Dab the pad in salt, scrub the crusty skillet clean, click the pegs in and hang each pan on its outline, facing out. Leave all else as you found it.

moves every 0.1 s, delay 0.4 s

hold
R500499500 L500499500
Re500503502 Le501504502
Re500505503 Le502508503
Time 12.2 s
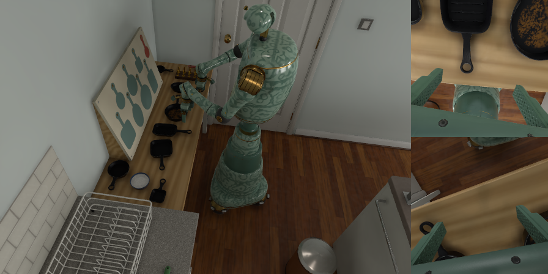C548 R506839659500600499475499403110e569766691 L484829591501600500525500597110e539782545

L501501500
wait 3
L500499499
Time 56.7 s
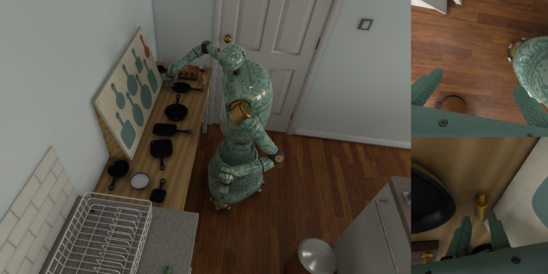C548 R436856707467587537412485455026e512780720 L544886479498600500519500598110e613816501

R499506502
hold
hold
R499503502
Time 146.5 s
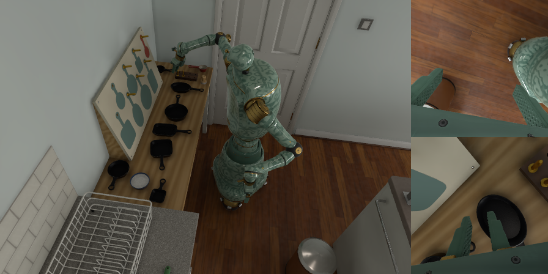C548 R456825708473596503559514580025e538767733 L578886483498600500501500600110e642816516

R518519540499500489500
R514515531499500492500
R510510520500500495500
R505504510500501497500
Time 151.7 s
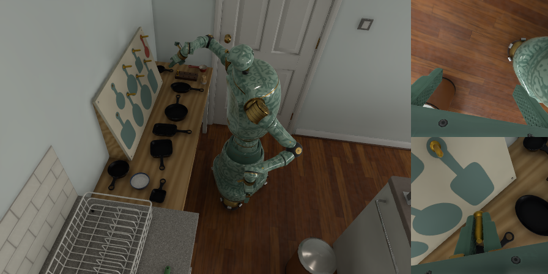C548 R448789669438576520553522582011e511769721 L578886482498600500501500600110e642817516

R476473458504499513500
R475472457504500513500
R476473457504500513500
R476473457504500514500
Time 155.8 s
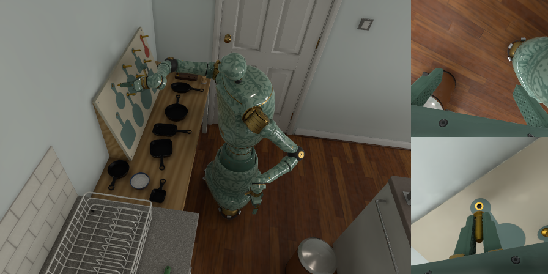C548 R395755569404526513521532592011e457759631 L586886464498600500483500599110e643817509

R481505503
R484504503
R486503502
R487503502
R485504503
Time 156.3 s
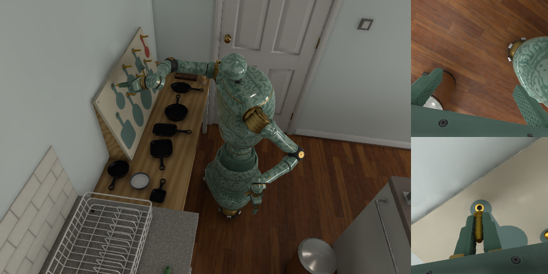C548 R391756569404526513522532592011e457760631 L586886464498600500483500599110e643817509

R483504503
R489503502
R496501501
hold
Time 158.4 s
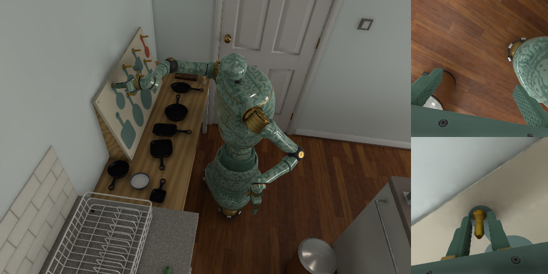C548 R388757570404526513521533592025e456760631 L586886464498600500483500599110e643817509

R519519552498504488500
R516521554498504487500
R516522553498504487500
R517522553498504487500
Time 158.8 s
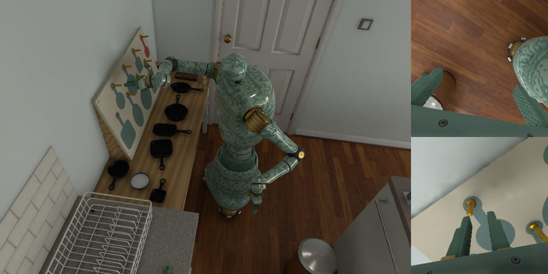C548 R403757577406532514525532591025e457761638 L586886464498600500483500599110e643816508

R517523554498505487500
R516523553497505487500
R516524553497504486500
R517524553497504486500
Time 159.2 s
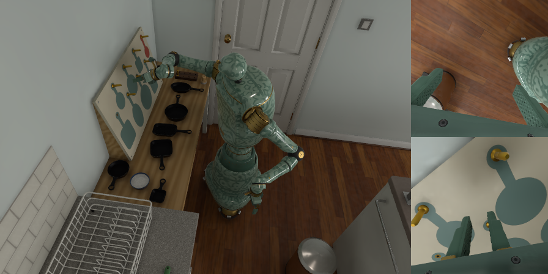C548 R410766599414549517535530589025e460763658 L586886464498600500483500599110e643817509

R517524552497505487500
R517524551496505487500
R517525551496504487500
R517525551496504487500
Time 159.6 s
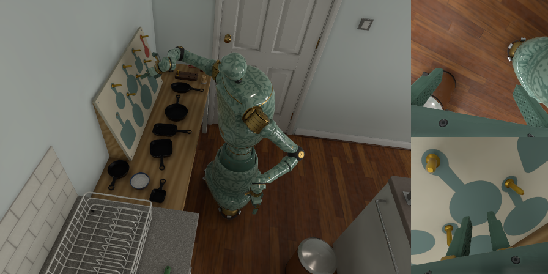C548 R417776621426564519545526586025e470765677 L586886464498600500483500599110e643816509

R516524551497504488500
R516524549497504488500
R517525549496504488500
R517525549496503489500
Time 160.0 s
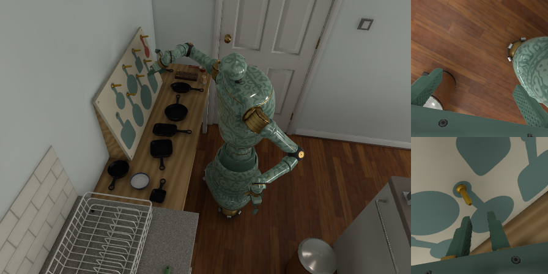C548 R424787642440578519554522581025e485768694 L586886464498600500483500599110e643816509

R517525549496503489500
R517525549496503489500
R517525548496503490500e534500510
R517526548496503491500
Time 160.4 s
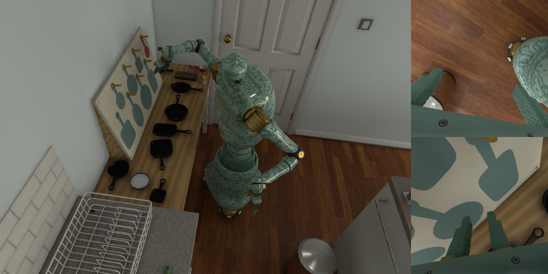C548 R431797663455588517562516577025e504766705 L586886464498600500483500599110e643816509

R517526547496503491500
R518526547496503491500
R517526548496503491500
R517526548496503491500e513505502
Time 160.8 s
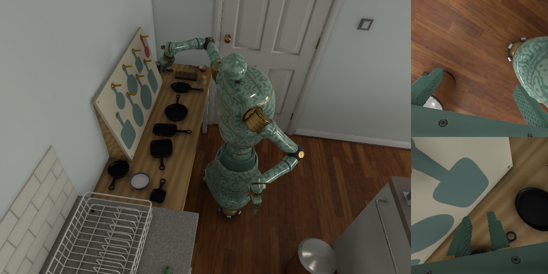C548 R438808684469594513567512573025e519766709 L586886464498600500483500599110e643817509

R517526547497503492500
R517525546497503493500
R517526546497502493500
R517526546497502493500
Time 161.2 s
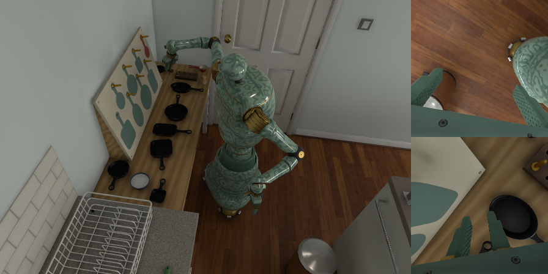C548 R445820704482598508571507570025e526766711 L586886464498600500483500599110e643816509

R516525544497502493500
R515523541497502494500
R511517532498501496500
R507511521500501498500
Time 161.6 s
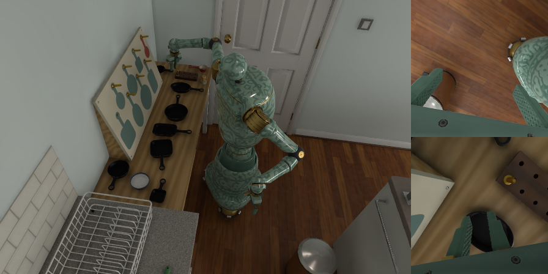C548 R452831724493600503574503567025e527767711 L586886464498600500483500599110e643816509

R504505511
hold
R500500500500500500500
hold
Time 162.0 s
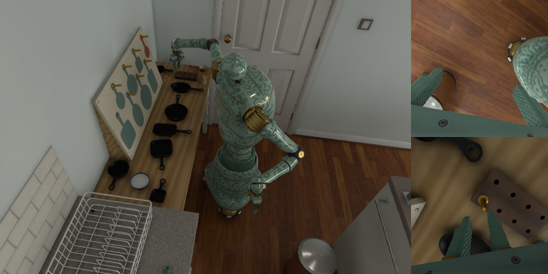C548 R457839738499600500576501565025e523769710 L586886464498600500483500599110e643816509

hold
R499509499
R498519499e495507499
R498526499
R499528500
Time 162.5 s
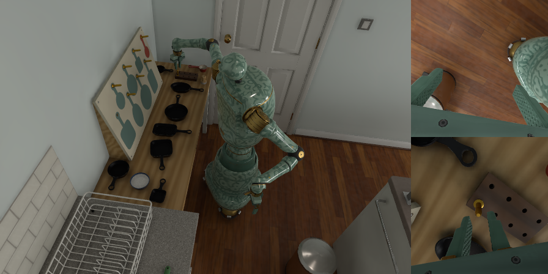C548 R457839739500600500576500565025e523769710 L586886464498600500483500599110e643816509

R500525500
R500520500
R500511500
hold
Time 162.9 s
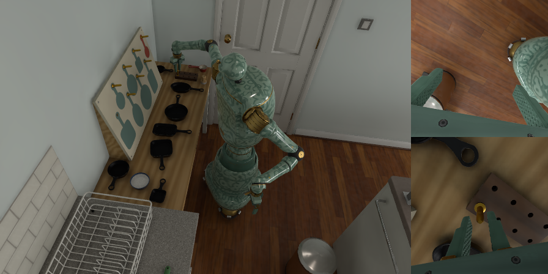C548 R457848738500600500576500565025e519772710 L586886464498600500483500599110e643817509

hold
R501500500500500500475
hold
hold
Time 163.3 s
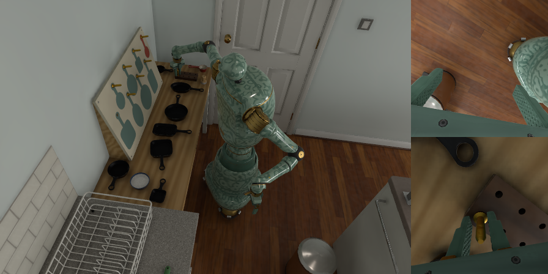C548 R457855738500600500576500565025e517772709 L586886464498600500483500599110e643817509

hold
R499500500
R499491500
R498481497
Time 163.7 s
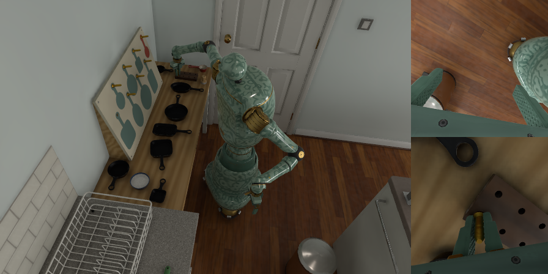C548 R457854738500600500576500565011e517772709 L586886464498600500483500599110e643817509

R495477482500500504500
R489479465501500507500
R486481455501500509500
R484482449501500510500e518498502
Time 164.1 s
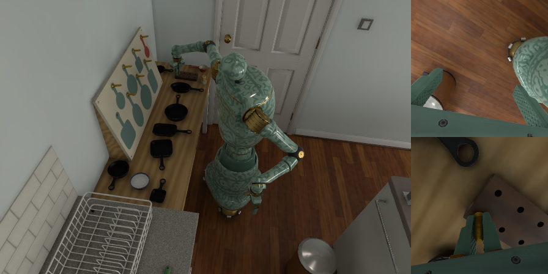C548 R456851738500600500576500565011e519771710 L586886465498600500483500599110e643817509

R484483447501500511500e514499501
R483484446501500511500e509499501
R484484446501500511500e502499500
R484484446501499511500e498500500
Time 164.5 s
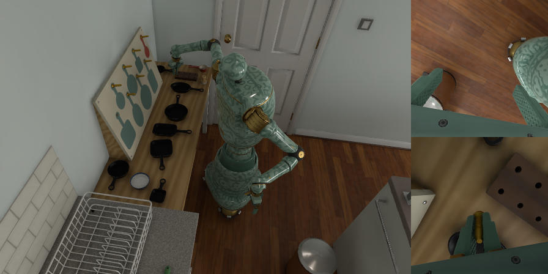C548 R451843721488599502576508565011e527769711 L586886464498600500483500599110e643817509

R485485446501499510500
R484483446500500510500
R485484446500500510500
R486484447501500510500
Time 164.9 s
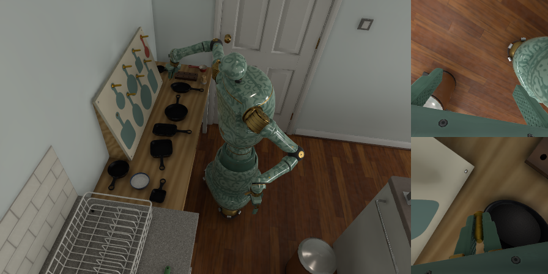C548 R444836698472596505573518566011e529769711 L586886464498600500483500599110e643817509

R486484446501500510500
R486484446501500511500
R486484446501500511500
R486484446501500510500
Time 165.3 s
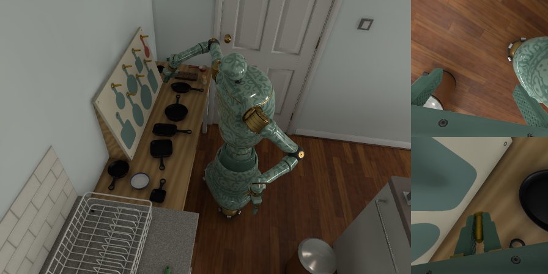C548 R438829675458591506570528566011e521768710 L586886464498600500483500599110e643817509

R486483446501500510500
R486483446501500510500
R487484446501500510500
R487483446501500510500e450501463
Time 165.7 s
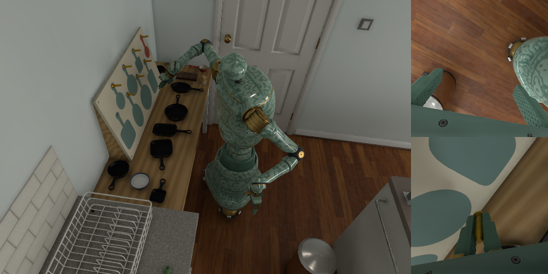C548 R432823652445583508565537567011e505769706 L586886464498600500483500599110e643817509

R486483446501500510500
R486482446501500511500
R487483446501500511500
R487483446501500510500
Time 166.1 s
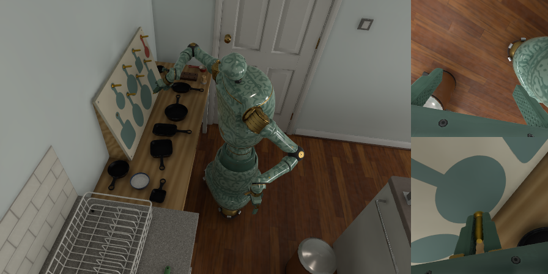C548 R426816629434574509559544567011e484771693 L586886464498600500483500599110e643817509

R486483446501500510500
R486482447501499510500
R486481447501499511500e480493446
R485481447501500511500
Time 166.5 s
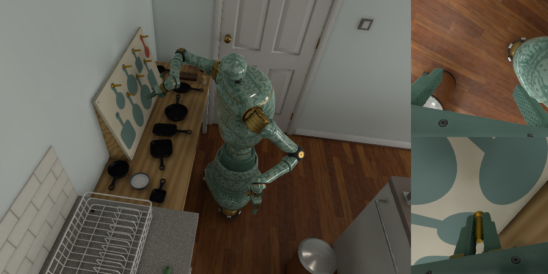C548 R420809606423563511552551568011e467771672 L586886464498600500483500599110e643817509

R485482447501500510500
R484481447501499510500
R484481448502499511500
R484481449502499511500
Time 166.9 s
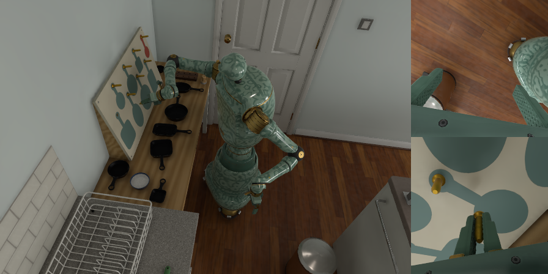C548 R414802583415551512544557569011e457769649 L586886464498600500483500599110e643817508

R483481451501499511500
R484482454501499510500
R488486465501499507500
R491490477500499505500
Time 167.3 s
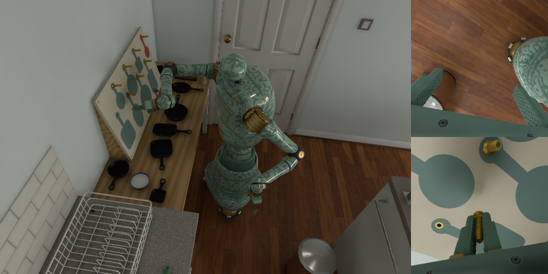C548 R407794561408537513535561571011e456768626 L586886464498600500483500599110e643817508

R495495490
R498498498500500501500
hold
hold
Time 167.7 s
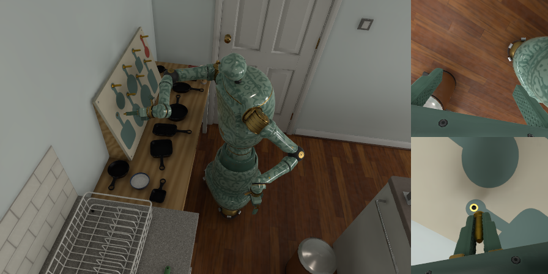C548 R401788545405527513528564572011e459767610 L586886464498600500483500599110e643817508

hold
hold
R500500501
R500500501
R500500501
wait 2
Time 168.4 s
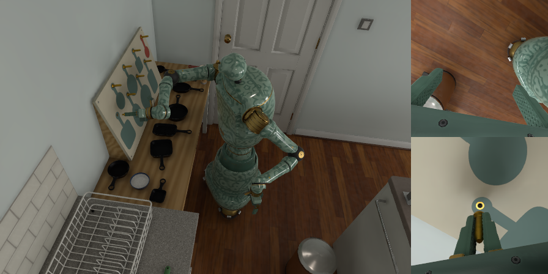C548 R401788545404526513527564572011e459767609 L586886464498600500483500599110e643817508

R492501502
R484503503e501496500
R481504504
R484503503
R486504502
R486503502
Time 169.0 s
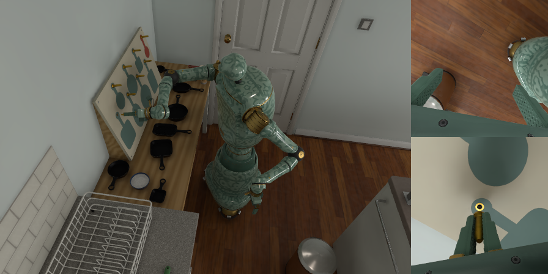C548 R397789545404526514527564572011e460766609 L586886464498600500483500599110e643817509

R484504503
R482504504
R488503503
R492502502
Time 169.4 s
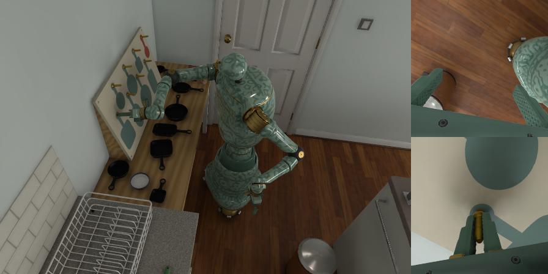C548 R391790546404526513528564572011e460767609 L586886464498600500483500599110e643816509

R495501502
hold
R495501502
hold
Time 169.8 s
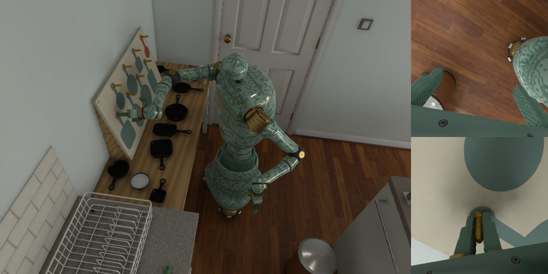C548 R389791546404526513527564572011e460767608 L586886464498600500483500599110e643816509

R496501502
R499500501
R502499500
R503498500
hold
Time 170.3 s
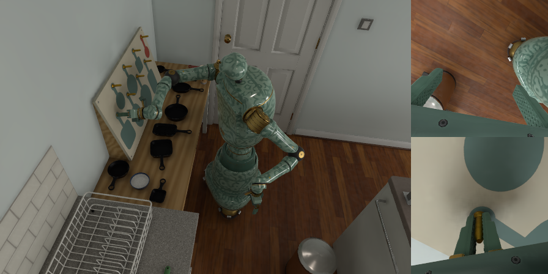C548 R389791546404526513527564572011e460767609 L586886464498600500483500599110e643816509

hold
R501499501500500500514
R500499501
hold
R501500500
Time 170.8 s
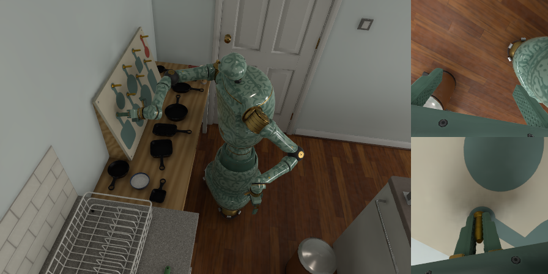C548 R389791546404526513527564572011e460767609 L586886464498600500483500599110e643816509

R510497498
R522494497
R536491498e498498503
R543491503499502498506e498498504
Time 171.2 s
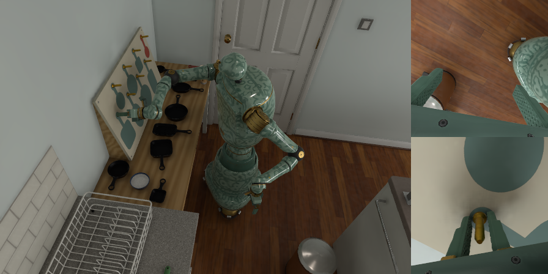C548 R389791546404526513527564572025e460767609 L586886464498600500483500599110e643816509

R537499522498507495500e496504513
R526508544496513491513e494509524
R518515556495515489500e493507531
R515517557494516490500e495487533
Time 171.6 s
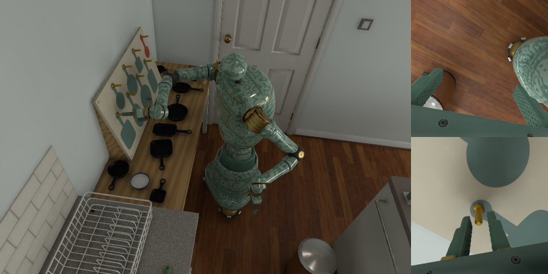C548 R403788546405527514528564571031e459766611 L586886464498600500483500599110e643817509

R515517557494516490500e498468533
R515516558493517490500e502458533
R515517558492518490500e506458530
R515518557492518490500
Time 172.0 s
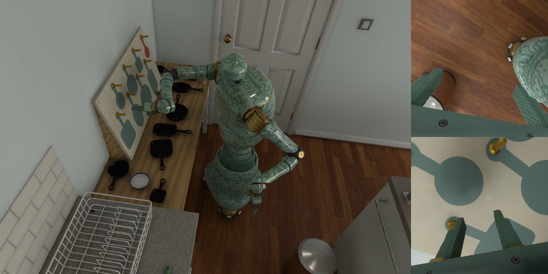C548 R412793566413541528549564560044e457767623 L586886464498600500483500599110e643817508

R515518556492518491500
R515518555491517491500
R515517554490517492500
R515517554490518493500
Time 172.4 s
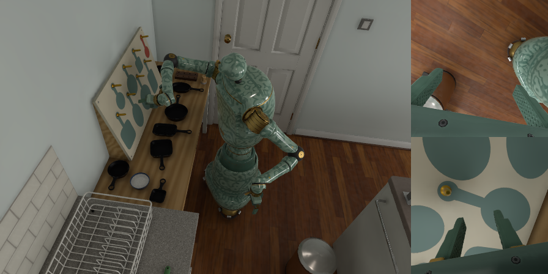C548 R418800590428555542569561539044e458752637 L586886464498600500483500599110e643816509

R514517553491518494500
R514517552490517494500
R514517552490517495500
R514516551490517496500
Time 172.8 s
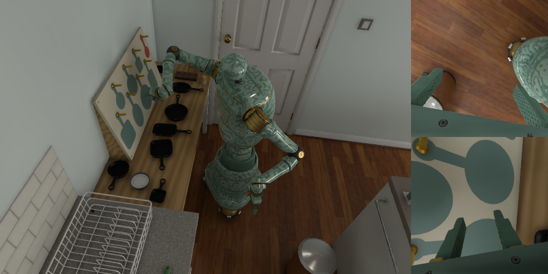C548 R424807612445568549582556513044e461751655 L586886464498600500483500599110e643817509

R513516550490517497500e527521546
R513515549490517497500e530523543
R513516549490517498500
R512515548490517499500
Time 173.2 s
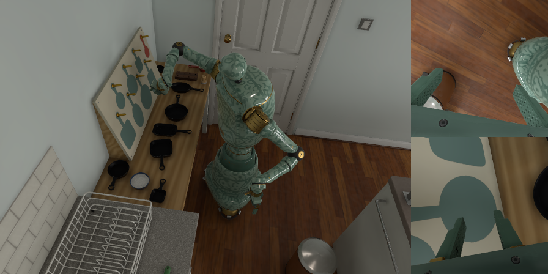C548 R430814634463579549585550484044e470757675 L586886464498600500483500599110e643817509

R512515548490517500500
R512514548490517500500
R512514547490517501500
R511514548490517501500
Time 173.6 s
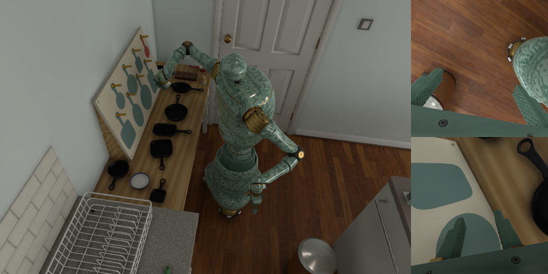C548 R435821654477587544579543456044e484766693 L586886464498600500483500599110e643817509

R511514548490516502500
R511514547490516503500
R511513547490517504500
R511512547491517504500e535515507
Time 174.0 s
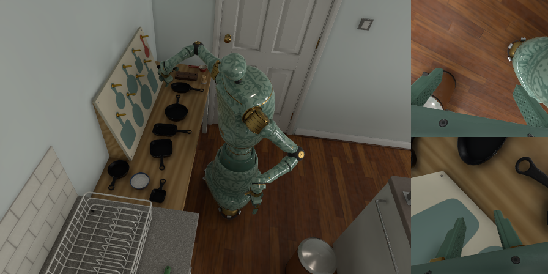C548 R440827675486593535564535432044e502772704 L586886464498600500483500599110e643817509

R511512547491517505500e533517505
R511513547491516505500e531516503
R511513548492516506500e526515501
R510511548493517506500e524513500
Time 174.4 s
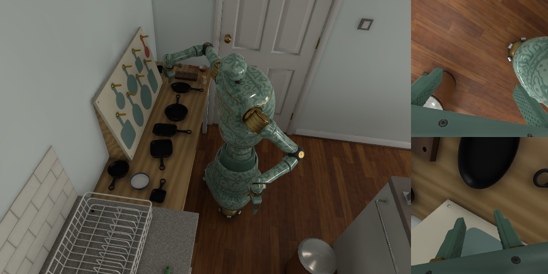C548 R444833695489596524544526414044e518777709 L586886464498600500483500599110e643817509

R511511549493517507500e519513499
R510511549493517508500e516513498
R510510549493516508500e513513497
R511509549494516508500e508513497
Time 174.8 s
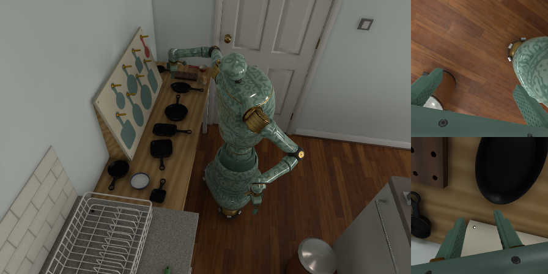C548 R449838715485598515519517403044e529784710 L586886464498600500483500599110e643817509

R510509547495516508500e505514496
R509508544496515508500
R507505535497511507500
R505503524498508505500
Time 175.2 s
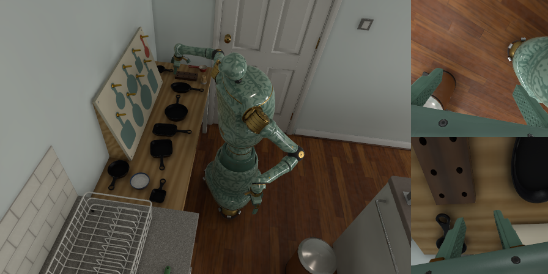C548 R453843736477597509494507400044e535789709 L586886464498600500483500599110e643817509

R502500512
hold
R499499500
hold
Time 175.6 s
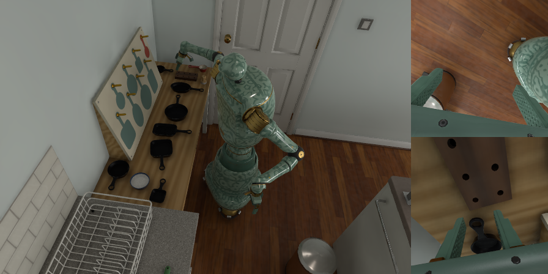C548 R457846751469595508476500403044e534792708 L586886464498600500483500599110e643817509

hold
hold
hold
R500499499
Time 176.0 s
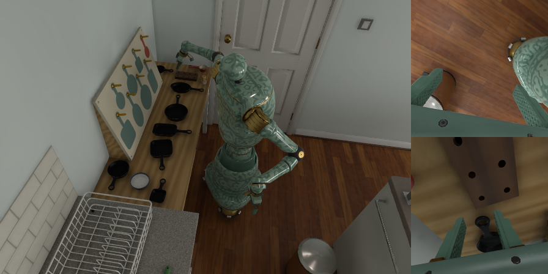C548 R457845752469595508475500403044e534792708 L586886464498600500483500599110e643817509

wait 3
B500497502
B502487507
B504475513
B505467518
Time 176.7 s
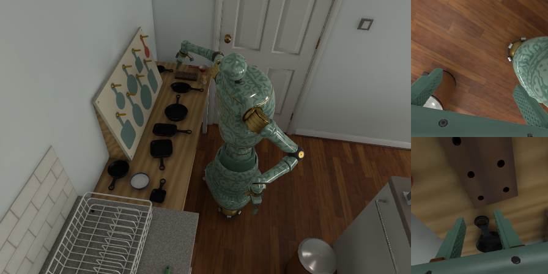C548 R456845752469595508475500403044e534792708 L586886464498600500483500599110e643817509

B504467518
B503474514
B502486507
hold
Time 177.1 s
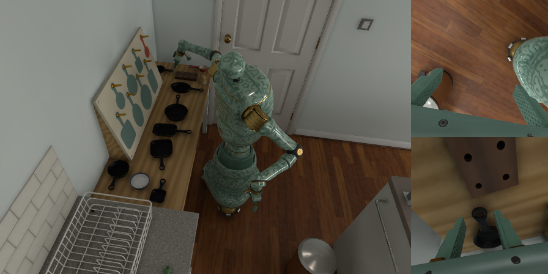C548 R446845755469595507479500402044e526792714 L585886472498600500480500598110e641817518

hold
hold
hold
hold
